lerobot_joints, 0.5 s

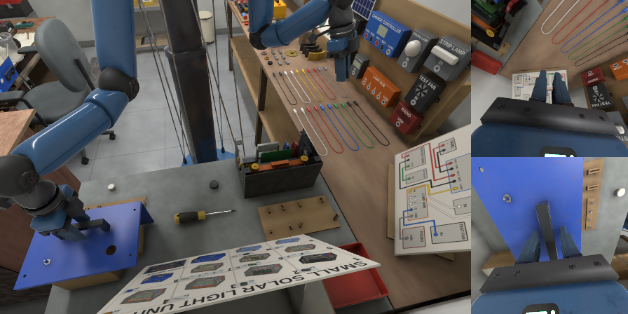R joints 50 21 79 0 -100 -116, 388 -584 176, 0 0 -100, -91 41 0, 40. L joints 10 -1 131 0 -108 0, 455 282 317, 37 7 -93, -17 99 0, 16. Torso joints 845. Base. Camera 811 -401 726, -53 37 -76, 58 81 -1
{"right_j1.pos": 50.1, "right_j2.pos": 20.5, "right_j3.pos": 79.2, "right_j4.pos": 0.0, "right_j5.pos": -99.9, "right_j6.pos": -115.8, "right_grip.pos": 42, "left_j1.pos": 10.0, "left_j2.pos": -0.9, "left_j3.pos": 131.5, "left_j4.pos": 0.0, "left_j5.pos": -108.4, "left_j6.pos": -0.1, "left_grip.pos": 17, "t1.pos": 845.0, "forward.pos": 0.0, "left.pos": 0.0, "turn_left.pos": 0.0}

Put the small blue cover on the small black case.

{"right_j1.pos": 50.1, "right_j2.pos": 20.6, "right_j3.pos": 79.1, "right_j4.pos": 0.0, "right_j5.pos": -99.9, "right_j6.pos": -115.3, "right_grip.pos": 0, "left_j1.pos": 10.0, "left_j2.pos": -0.9, "left_j3.pos": 131.5, "left_j4.pos": 0.0, "left_j5.pos": -108.4, "left_j6.pos": -0.1, "left_grip.pos": 17, "t1.pos": 845.0, "forward.pos": -0.1, "left.pos": -0.1, "turn_left.pos": 0.0}
